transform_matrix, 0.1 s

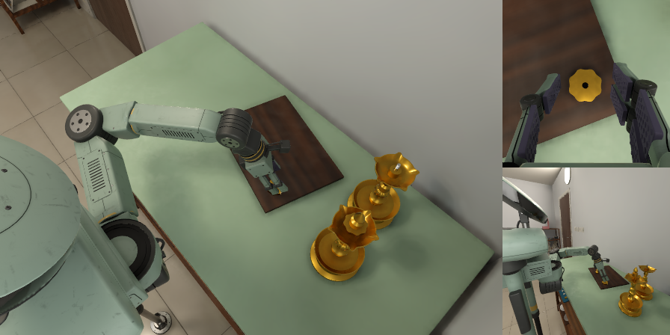R 639 4 75, 34 -26 -91, -60 -80 0, 58. Base. Camera 278 -312 901, 34 40 -85, 75 -66 -1
matrix: 0.724 -0.603 0.336 0.639 -0.545 -0.798 -0.257 0.004 0.423 0.003 -0.906 0.075; gripper: 0.058
base: 0.000 0.000 0.000

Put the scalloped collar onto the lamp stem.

matrix: 0.719 -0.610 0.334 0.639 -0.551 -0.793 -0.260 0.004 0.423 0.003 -0.906 0.066
